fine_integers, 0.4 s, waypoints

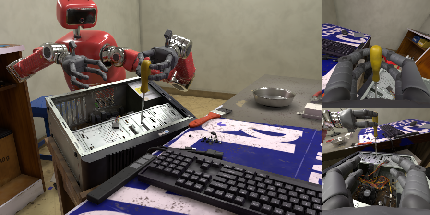R 585 411 866, 22 92 -31, 95 -27 -13, 70, tips 18 -43 146, 18 43 147, -18 43 147, -18 -43 147. L 654 653 924, 98 -8 -17, -4 -98 21, 19, tips 19 17 145, 18 -18 145, -18 -17 146, -18 17 145. Camera 1417 1043 1104, -86 -39 -33, -40 91 -2
58471,41098,86591,-16930,-11639,-11004,7011,1842,-4335,14637,1842,4275,14665,-1842,4276,14665,-1842,-4275,14665,65402,65304,92360,22617,1531,18883,1940,1886,1713,14530,1842,-1827,14531,-1842,-1655,14561,-1842,1697,14545

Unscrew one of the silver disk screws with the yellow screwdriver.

58420,41066,86629,-16930,-11659,-10966,7056,1842,-4398,14693,1842,4287,14699,-1842,4287,14699,-1842,-4286,14699,65401,65113,92343,22641,1437,18832,462,1843,-899,13212,1942,1894,12428,-1842,2045,12451,-1742,-2000,12352
